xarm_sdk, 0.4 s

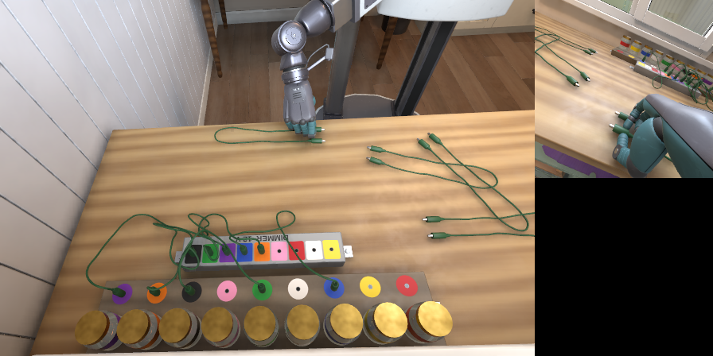R 494 -293 2, 0 28 -96, 100 5 1, 0, tips 18 36 104, 19 59 104, 7 33 79, -8 30 72, -17 31 63. Base. Camera 1030 -317 582, -55 -11 -83, -13 99 -5
arm.set_servo_cartesian([493.8, -293.2, 2.3, 179.3, -16.2, 93.0])
arm.set_gripper_position(0)
arm.move_thumb(17.9, 36.3, 103.9)
arm.move_index(18.8, 58.5, 103.9)
arm.move_middle(6.8, 33.0, 79.5)
arm.move_ring(-8.0, 29.8, 71.7)
arm.move_little(-16.6, 31.3, 63.0)
base.move(0.0, 0.0, 0.0)

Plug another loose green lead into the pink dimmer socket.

arm.set_servo_cartesian([557.1, -306.0, 38.3, 174.2, -3.2, 100.9])
arm.move_thumb(18.8, 44.5, 98.8)
arm.move_index(20.8, 48.7, 98.1)
arm.move_middle(6.9, 31.6, 73.1)
arm.move_ring(-7.9, 28.1, 65.4)
arm.move_little(-16.6, 30.5, 57.4)
base.move(-0.1, 0.1, 0.0)
